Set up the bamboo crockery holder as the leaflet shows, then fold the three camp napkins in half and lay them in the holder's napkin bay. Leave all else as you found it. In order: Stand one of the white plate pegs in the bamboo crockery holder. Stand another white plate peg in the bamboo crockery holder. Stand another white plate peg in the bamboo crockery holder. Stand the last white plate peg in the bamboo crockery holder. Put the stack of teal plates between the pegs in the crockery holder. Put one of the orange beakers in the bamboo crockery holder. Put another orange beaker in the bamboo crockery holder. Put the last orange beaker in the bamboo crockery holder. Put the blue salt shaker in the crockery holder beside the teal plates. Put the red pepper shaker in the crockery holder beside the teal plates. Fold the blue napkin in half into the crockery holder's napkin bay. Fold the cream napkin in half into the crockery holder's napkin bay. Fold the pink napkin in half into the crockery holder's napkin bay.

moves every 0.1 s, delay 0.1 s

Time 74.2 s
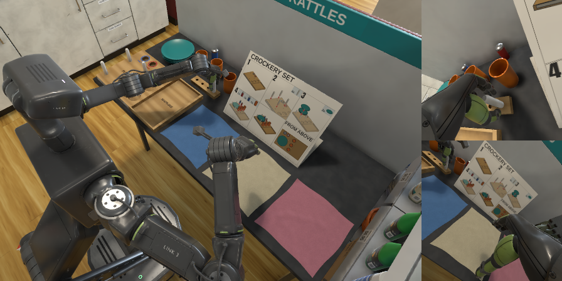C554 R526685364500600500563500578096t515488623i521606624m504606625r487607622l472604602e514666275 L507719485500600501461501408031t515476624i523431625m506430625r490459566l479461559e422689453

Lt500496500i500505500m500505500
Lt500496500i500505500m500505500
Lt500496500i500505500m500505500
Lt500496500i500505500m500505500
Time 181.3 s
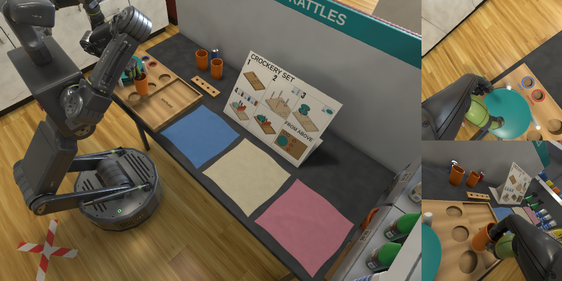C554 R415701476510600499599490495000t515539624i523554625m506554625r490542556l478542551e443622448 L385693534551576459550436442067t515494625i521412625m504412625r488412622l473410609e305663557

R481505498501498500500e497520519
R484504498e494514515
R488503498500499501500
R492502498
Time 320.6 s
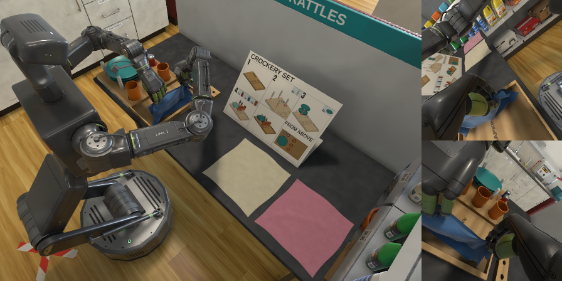C554 R471708479500600500429500570000t515541624i521554626m504552624r487548622l472549609e493677392 L442709450501600500429501570000t516456624i521437625m504446626r487447622l472445609e369678515

R495505504 L495506504
R495505504 L495505504e492499502
R495505503 L495505503
R495505503 L495505503
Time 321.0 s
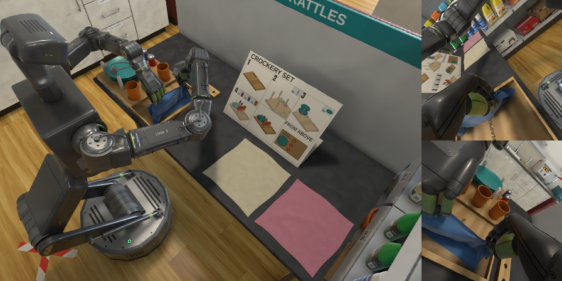C554 R469711481500600500429500570000t515541624i521554626m504552624r487548622l472549609e492679393 L441712452501600500429501570000t516456624i521437625m504446626r487447622l472445609e365679516

R495505504 L495505503
R495505504 L495505504
R495505504 L495506504
R495505503 L495505503
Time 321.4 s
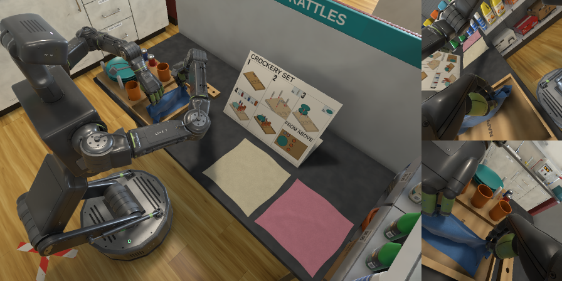C554 R467714483500600500429500570000t515541624i521554626m504552624r487548622l472549609e490680395 L439714454501600500429501570000t516456624i521437625m504446626r487447622l472445609e362680516

R496505503 L496505503
R496505503 L496505503
R495505503 L495505503
R495505503 L495505503
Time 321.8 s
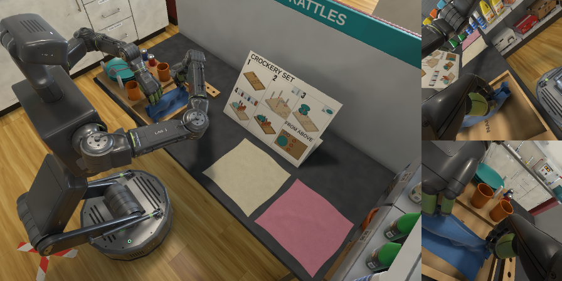C554 R465716485500600500429500570000t515541624i521554626m504552624r487548622l472549609e489681397 L437717456501600500429501570000t516456624i521437625m504446626r487447622l472445609e359681516

R495505504 L495506504
R496505504 L495506504
R496505503 L495505503
R496505503 L496505503
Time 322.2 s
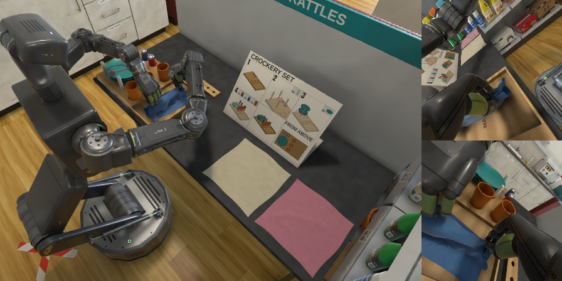C554 R463719487500600500429500570000t515541624i521554626m504552624r487548622l472549609e488682398 L435720458501600500429501570000t516456624i521437625m504446626r487447622l472445609e355682517

R495505503e498499504 L496505503
R495505503 L496506503
R496505503 L495506503
R496506503 L495506503
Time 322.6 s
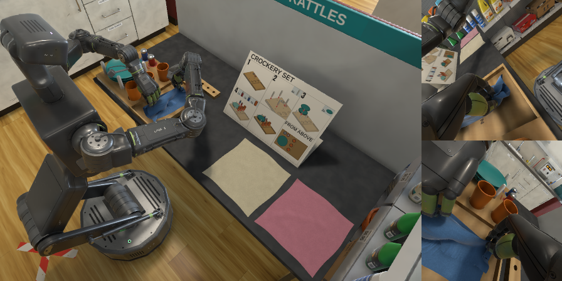C554 R461722489500600500429500570000t515541624i521554626m504552624r487548622l472549609e487683400 L433723460501600500429501570000t516456624i521437625m504446626r487447622l472445609e352684516

R496505503 L496505503
R496504503 L496504502
R497503502 L497503502
R498503501 L498502501
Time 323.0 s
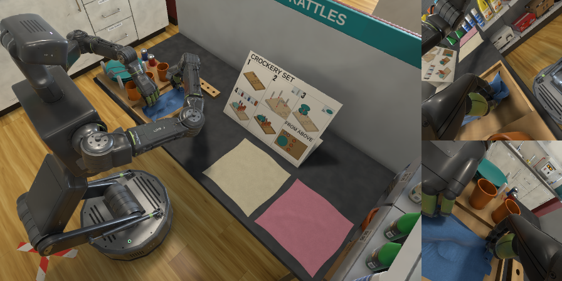C554 R460724490500600500429500570000t515541624i521554626m504552624r487548622l472549609e485684401 L431725462501600500429501570000t516456624i521437625m504446626r487447622l472445609e350684516

L499501500
R499500499 L499500499
hold
hold
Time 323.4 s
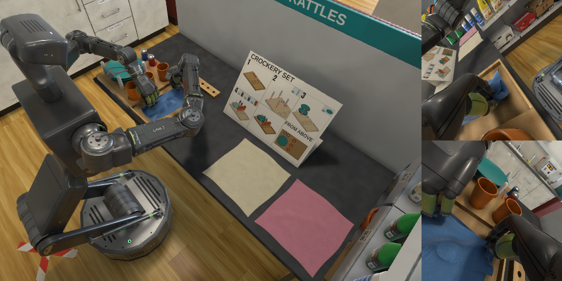C554 R459725491500600500429500570000t515541624i521554626m504552624r487548622l472549609e485684402 L431726462501600500429501570000t516456624i521437625m504446626r487447622l472445609e349684516

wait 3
R501499498 L501499498
hold
R501499498 L500499498
hold
hold
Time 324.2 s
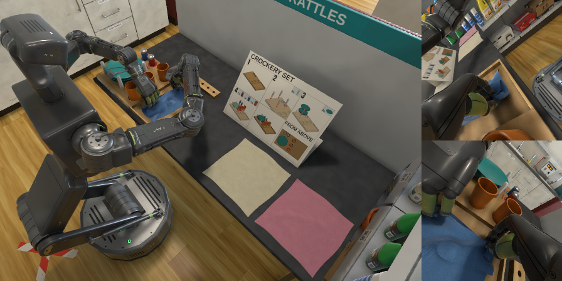C554 R460725491500600500429500570000t515541624i521554626m504552624r487548622l472549609e485684401 L431726462501600500429501570000t516456624i521437625m504446626r487447622l472445609e349684516

R501499497501500501500m500499500 L501500498501500501500t500492497m501505498
R501500496502500502500t501502499i500498499m500503501r500505500l499505500 L502500497503500503500t500498499i500501500m500500499r500496500l500497500
R502501496503500503500t500493500i500506500m500509501r500510500l498515501 L502500497503500503500t499509500i500499500m500493499r500492500l500493500
R502500497503500503500t500488501i500513501m500512501r499520502l499517501 L502500497503500503500t499516500i500497500m500489499r501490500l500491500
R501500497503500503500t500487501i500512500m500511500r500514500l500511500 L502501497503500503500t499516501i500497501m500489500r500492500l500492500
